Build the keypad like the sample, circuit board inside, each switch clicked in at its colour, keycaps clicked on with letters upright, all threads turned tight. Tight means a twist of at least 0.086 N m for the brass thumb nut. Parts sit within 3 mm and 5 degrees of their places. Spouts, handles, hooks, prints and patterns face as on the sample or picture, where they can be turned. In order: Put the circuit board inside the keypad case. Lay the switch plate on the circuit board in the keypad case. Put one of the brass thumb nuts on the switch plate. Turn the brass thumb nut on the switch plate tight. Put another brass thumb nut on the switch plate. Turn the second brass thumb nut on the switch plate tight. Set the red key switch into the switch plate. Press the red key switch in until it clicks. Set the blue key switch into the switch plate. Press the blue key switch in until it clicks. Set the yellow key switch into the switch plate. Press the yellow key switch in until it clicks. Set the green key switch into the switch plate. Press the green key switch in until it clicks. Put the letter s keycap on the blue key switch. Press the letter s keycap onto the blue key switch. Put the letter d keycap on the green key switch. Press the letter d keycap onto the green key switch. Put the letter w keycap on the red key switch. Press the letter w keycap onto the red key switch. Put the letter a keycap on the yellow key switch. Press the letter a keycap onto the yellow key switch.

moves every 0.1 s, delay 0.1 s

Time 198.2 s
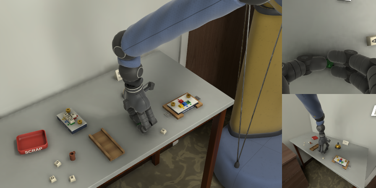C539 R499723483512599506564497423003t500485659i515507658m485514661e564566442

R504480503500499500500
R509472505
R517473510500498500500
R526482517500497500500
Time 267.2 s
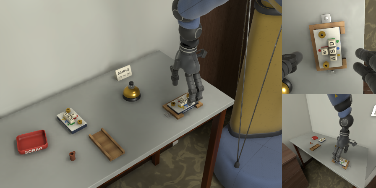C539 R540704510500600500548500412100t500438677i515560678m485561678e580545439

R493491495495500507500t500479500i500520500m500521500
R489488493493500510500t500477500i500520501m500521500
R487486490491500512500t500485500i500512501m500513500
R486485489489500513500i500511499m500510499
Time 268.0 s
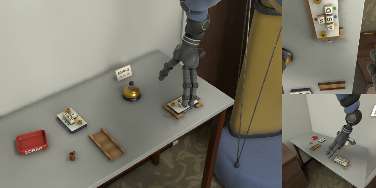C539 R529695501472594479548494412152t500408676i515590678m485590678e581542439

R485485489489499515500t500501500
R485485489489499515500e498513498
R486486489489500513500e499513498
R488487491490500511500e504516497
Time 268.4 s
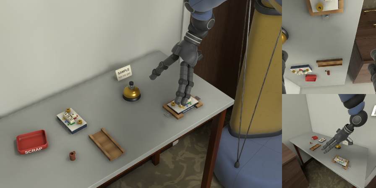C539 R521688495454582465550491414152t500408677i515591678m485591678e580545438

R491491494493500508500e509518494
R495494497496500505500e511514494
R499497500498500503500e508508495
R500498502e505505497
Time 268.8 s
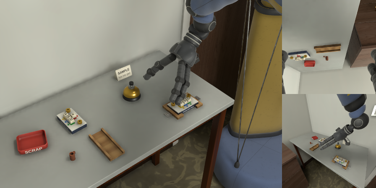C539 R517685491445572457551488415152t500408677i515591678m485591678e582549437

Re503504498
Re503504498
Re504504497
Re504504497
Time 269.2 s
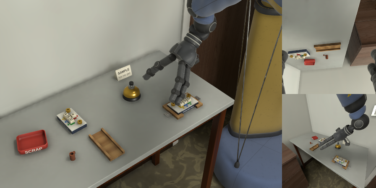C539 R517685491444571457551488415152t500408677i515591678m485591678e583550437

Re502502498
Re502503498
hold
hold
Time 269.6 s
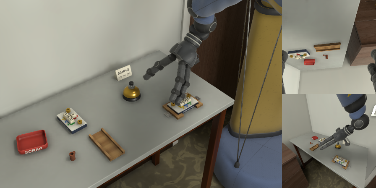C539 R517685491444571457551488415152t500408677i515591678m485591678e583550437

hold
hold
hold
hold
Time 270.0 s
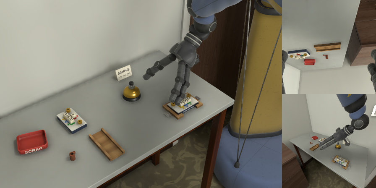C539 R517685491444571457551488415152t500408677i515591678m485591678e583550437

hold
hold
hold
hold
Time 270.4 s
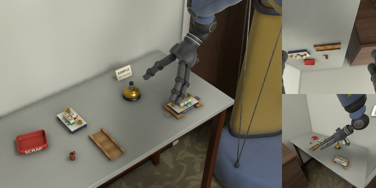C539 R517685491444571457551488415152t500408677i515591678m485591678e583550437

done
